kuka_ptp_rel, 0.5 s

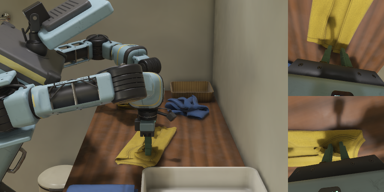R joints 136 10 -115 94 -77 67 89, 493 -10 24, 0 0 -100, -18 -98 0, 22. L joints 130 44 -103 101 94 -81 -48, 531 226 56, 0 -1 -100, -97 24 -1, 28. Torso joints 326. Base. Camera 329 -1363 649, 11 95 -30, 99 -12 -2

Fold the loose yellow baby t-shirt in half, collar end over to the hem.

R: PTP_REL {A1 2.30, A2 0.70, A3 1.30, A4 3.99, A5 0.70, A6 0.90, A7 2.97}
R: GRIP(24.8)
